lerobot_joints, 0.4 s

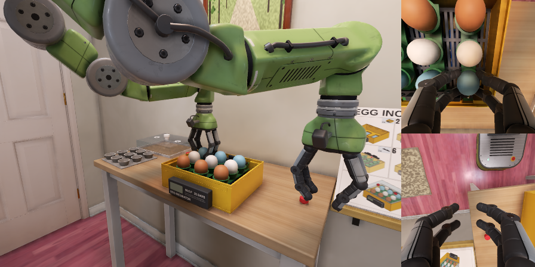R joints 24 -32 67 63 139 120 25, 396 -338 126, 0 0 -100, 0 100 0, 31, tips 18 -24 147, 18 23 147, -18 24 147, -18 -24 147. L joints -16 3 33 60 140 118 72, 507 76 92, 0 1 -100, -10 100 1, 25, tips 19 21 146, 18 -20 146, -18 -18 145, -18 18 145. Torso joints 848. Base. Camera -21 -409 320, 71 67 -21, 69 -73 0
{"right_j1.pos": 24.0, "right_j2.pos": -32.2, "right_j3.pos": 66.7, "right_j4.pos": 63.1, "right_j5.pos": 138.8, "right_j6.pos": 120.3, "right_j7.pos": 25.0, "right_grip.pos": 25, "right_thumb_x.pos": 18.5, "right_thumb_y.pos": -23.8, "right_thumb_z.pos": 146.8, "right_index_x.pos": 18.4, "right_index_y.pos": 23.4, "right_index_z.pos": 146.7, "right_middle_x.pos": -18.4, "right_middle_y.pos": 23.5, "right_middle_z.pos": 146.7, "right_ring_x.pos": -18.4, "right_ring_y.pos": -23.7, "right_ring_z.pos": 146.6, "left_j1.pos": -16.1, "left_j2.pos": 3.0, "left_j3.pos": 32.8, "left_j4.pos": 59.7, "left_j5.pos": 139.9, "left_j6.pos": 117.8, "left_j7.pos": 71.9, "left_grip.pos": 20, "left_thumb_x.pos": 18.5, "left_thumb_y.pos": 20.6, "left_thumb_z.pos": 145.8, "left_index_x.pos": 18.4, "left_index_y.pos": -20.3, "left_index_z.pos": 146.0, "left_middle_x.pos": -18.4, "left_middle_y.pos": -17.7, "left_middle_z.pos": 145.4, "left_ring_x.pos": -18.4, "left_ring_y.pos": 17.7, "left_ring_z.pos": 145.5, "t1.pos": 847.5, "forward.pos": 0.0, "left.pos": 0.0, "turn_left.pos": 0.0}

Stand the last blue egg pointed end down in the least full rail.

{"right_j1.pos": 24.0, "right_j2.pos": -32.1, "right_j3.pos": 66.7, "right_j4.pos": 63.0, "right_j5.pos": 138.8, "right_j6.pos": 120.3, "right_j7.pos": 25.0, "right_grip.pos": 25, "right_thumb_x.pos": 18.5, "right_thumb_y.pos": -23.3, "right_thumb_z.pos": 146.6, "right_index_x.pos": 18.4, "right_index_y.pos": 23.4, "right_index_z.pos": 146.7, "right_middle_x.pos": -18.4, "right_middle_y.pos": 23.0, "right_middle_z.pos": 146.9, "right_ring_x.pos": -18.4, "right_ring_y.pos": -23.1, "right_ring_z.pos": 146.9, "left_j1.pos": -16.0, "left_j2.pos": 3.0, "left_j3.pos": 32.5, "left_j4.pos": 59.8, "left_j5.pos": 140.2, "left_j6.pos": 117.3, "left_j7.pos": 72.1, "left_grip.pos": 8, "left_thumb_x.pos": 18.5, "left_thumb_y.pos": 14.6, "left_thumb_z.pos": 143.8, "left_index_x.pos": 18.4, "left_index_y.pos": -10.3, "left_index_z.pos": 143.0, "left_middle_x.pos": -18.4, "left_middle_y.pos": -11.7, "left_middle_z.pos": 143.4, "left_ring_x.pos": -18.4, "left_ring_y.pos": 10.7, "left_ring_z.pos": 143.5, "t1.pos": 847.5, "forward.pos": 0.1, "left.pos": 0.0, "turn_left.pos": 0.0}
